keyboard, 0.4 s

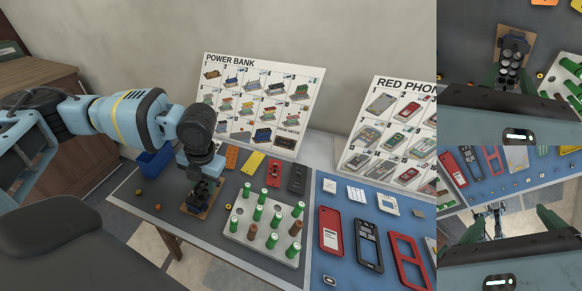R 389 233 -18, 0 100 0, 88 0 -47, 110. L -42 419 284, -1 100 0, 91 1 -41, 43. Base. Head 28 43. Camera 462, 0 68 73, 100 0 0

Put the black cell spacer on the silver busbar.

L> f7 z15
